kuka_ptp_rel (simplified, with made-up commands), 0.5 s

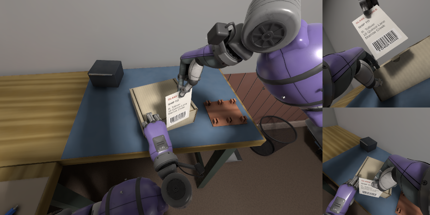R joints 60 45 -30 131 68 -95 57, 383 -102 232, -16 31 -94, 97 23 -8, 0, tips 15 40 124, 17 49 125, 6 45 63, -10 42 56. L joints 30 11 -79 110 -69 -96 78, 389 -21 77, 77 19 -61, -60 -14 -79, 29, tips 15 -25 124, 24 -69 125, 6 -69 125, -10 -40 66. Torso joints 524. Base. Camera 100 -10 494, 66 -9 -75, -13 -99 0

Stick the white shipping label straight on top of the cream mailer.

R: PTP_REL {A1 5.67, A2 -5.42, A3 -4.97, A4 -10.32, A5 0.23, A6 -4.86, A7 0.38}
R: SET_thumb({thumb_x 1.7, thumb_y 0.9, thumb_z -0.7})
R: SET_ring({ring_x -1.0, ring_y 1.0, ring_z 0.1})
L: PTP_REL {A1 1.07, A2 1.37, A3 -0.05, A4 6.05, A5 1.36, A6 -1.78, A7 -4.58}
L: GRIP(25.1)
L: SET_thumb({thumb_x -0.2, thumb_y -3.0, thumb_z 0.0})
L: SET_index({index_x 0.0, index_y 1.8, index_z 0.0})
